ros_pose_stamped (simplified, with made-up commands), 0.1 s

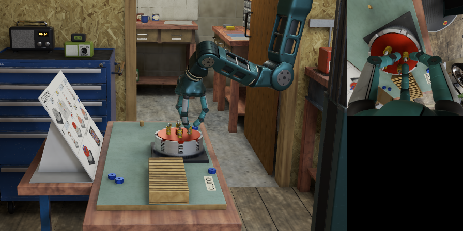R 410 73 123, 0 1 -100, -65 76 0, 24, tips 0 -20 153, 17 10 152, -17 10 152. Base. Camera 440 1655 597, 1 -96 -27, -100 -2 2
pose: {position: {x: 0.4099, y: 0.0726, z: 0.1233}, orientation: {x: -0.347, y: 0.938, z: 0.002, w: 0.002}}
gripper: {position: 0.0237}
thumb: {thumb_x: 0.0000, thumb_y: -0.0202, thumb_z: 0.1526}
index: {index_x: 0.0174, index_y: 0.0100, index_z: 0.1523}
middle: {middle_x: -0.0175, middle_y: 0.0101, middle_z: 0.1523}
base: {forward: 0.0000, left: 0.0000, turn_left: 0.000}

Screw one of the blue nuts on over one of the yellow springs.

pose: {position: {x: 0.4052, y: 0.0836, z: 0.1464}, orientation: {x: -0.386, y: 0.922, z: 0.002, w: 0.002}}
gripper: {position: 0.0246}
thumb: {thumb_x: 0.0000, thumb_y: -0.0217, thumb_z: 0.1526}
index: {index_x: 0.0189, index_y: 0.0107, index_z: 0.1522}
middle: {middle_x: -0.0184, middle_y: 0.0107, middle_z: 0.1523}
base: {forward: -0.0002, left: 0.0000, turn_left: 0.000}
